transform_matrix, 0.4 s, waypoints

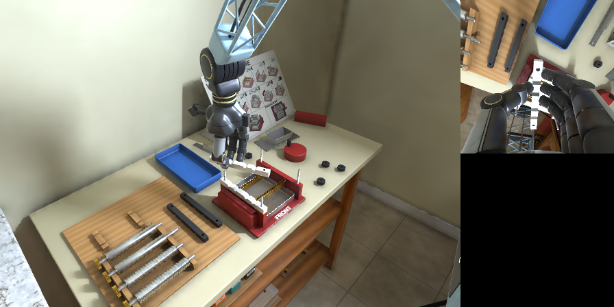R 711 37 174, 1 -3 -100, 24 -97 3, 11, tips 0 -19 175, 30 15 177, 0 15 178, -30 14 178. Base. Camera 275 586 697, 50 -64 -59, -80 -60 -3
matrix: 0.971 0.238 0.008 0.711 0.238 -0.971 -0.027 0.037 0.001 0.028 -1.000 0.174; gripper: 0.011; thumb: 0.000 -0.019 0.175; index: 0.030 0.015 0.177; middle: 0.000 0.015 0.178; ring: -0.030 0.014 0.178
base: 0.000 0.000 0.000

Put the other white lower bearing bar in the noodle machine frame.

matrix: 0.990 -0.137 -0.015 0.660 -0.138 -0.990 -0.031 -0.096 -0.011 0.033 -0.999 0.194; gripper: 0.000; thumb: 0.000 -0.003 0.168; index: 0.030 0.008 0.174; middle: 0.000 0.006 0.175; ring: -0.030 0.005 0.175
